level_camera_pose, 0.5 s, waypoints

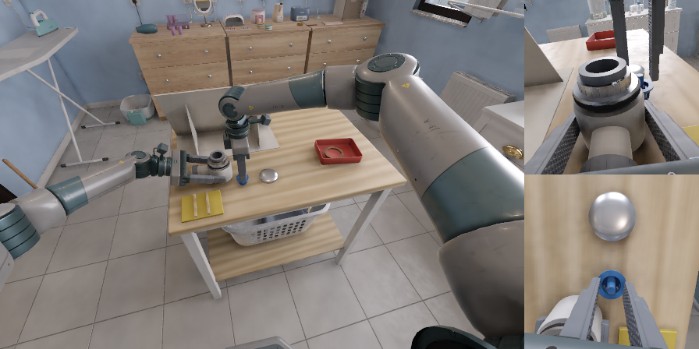R -68 544 529, 0 100 0, 17 0 -99, 32. L -150 565 562, 91 33 23, 25 0 -97, 83. Camera 594, 0 72 69, 100 0 0
R483636382500600500517500401032 L463641391591533523525500403083

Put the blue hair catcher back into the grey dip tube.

R483638382500600500517500401000 L462641391591534523525500403073
